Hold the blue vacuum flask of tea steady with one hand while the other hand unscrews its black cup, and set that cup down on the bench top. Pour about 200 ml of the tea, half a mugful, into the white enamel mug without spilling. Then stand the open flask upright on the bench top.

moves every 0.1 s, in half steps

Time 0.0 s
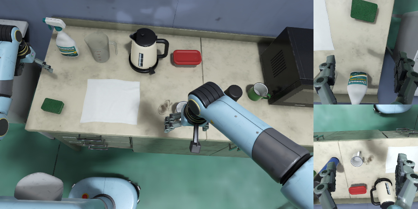C567 R544664297500600499400500504104e579575233 L389711374500600500400500504104e387668296

hold
R500504500 L500504500
R499514498e500516500 L500514500e500516500
R499528498e501532497 L499528498e500532500
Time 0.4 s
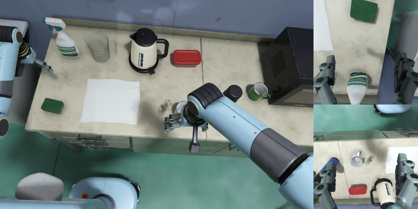C567 R544666297500600499400500504104e579576233 L389714374500600500400500504104e387669296

R499542498e502544499 L501542497e500544500
R500550500e502548503 L500550500e499544498
R500550500e502548503 L500552500e500544500
R500546500e501546502 L500548500e500544500
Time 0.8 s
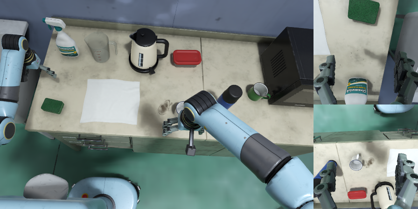C567 R544677297500600499400500504104e580586233 L389724374500600500400500504104e387679296

R499542498e500544500 L499542498e500544500
R499540498e502544499 L499538498e500544500
R500540500e502544499 L500538500e500544500
R500542500e502546499 L500544500e500544500
